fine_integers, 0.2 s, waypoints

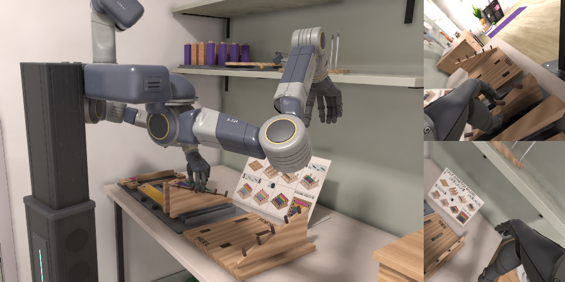R 429 -426 453, 0 0 -100, 100 0 0, 96, tips 15 -12 123, 21 106 124, 4 106 125, -13 107 122, -28 104 102. L 458 66 126, 0 1 -100, 26 97 1, 29, tips 15 -25 124, 24 -69 126, 6 -69 126, -10 -41 66, -22 -39 59. Base. Camera -504 -848 604, 74 64 -21, 66 -75 2
42915,-42632,45307,-22193,-22194,-11,9600,1494,-1202,12307,2112,10563,12425,394,10632,12533,-1255,10667,12163,-2815,10435,10223,45754,6595,12570,-4050,-31138,-92,2931,1450,-2471,12426,2390,-6858,12553,611,-6945,12572,-957,-4054,6560,-2158,-3868,5913,0,0,0

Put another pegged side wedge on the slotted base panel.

42948,-42638,45297,-22184,-22185,-16,9600,1492,-1200,12307,2112,10562,12425,393,10631,12533,-1256,10666,12164,-2815,10434,10224,45796,6526,10548,-4054,-31126,36,2963,1462,-2454,12428,2393,-6861,12552,609,-6948,12569,-961,-4054,6564,-2142,-3871,5839,10,-18,1
